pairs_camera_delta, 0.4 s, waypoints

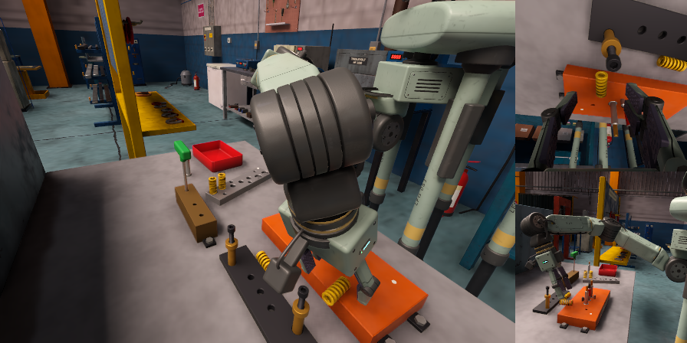R 108 139 342, 29 69 66, -66 -35 66, 68. Base. Camera 364, 3 -89 -45

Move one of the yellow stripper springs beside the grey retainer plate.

position x=-1 y=+1 z=+1 rotation rx=-0.2 ry=+0.3 rz=+0.3 | base forward=+0 left=+0 turn_left=+0.0
